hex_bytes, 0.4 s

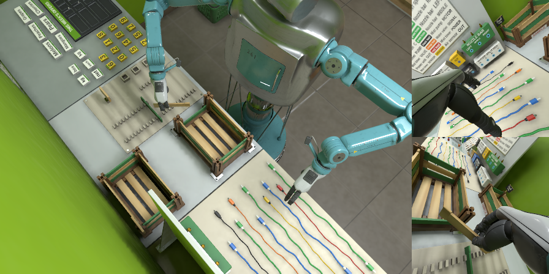R -164 1338 701, 4 100 2, 0 2 -100, 1, tips 15 39 124, 24 55 125, 7 55 125. L 334 1257 321, 0 100 0, 63 0 77, 96, tips 15 12 123, 21 -106 124, 4 -106 125. Base. Camera 1476, 0 92 38, 100 0 0

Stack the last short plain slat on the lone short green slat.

9FD88A70A81980A45FFFF800800800800800800800800800800800800800800800000800800800800800800800800800800800800
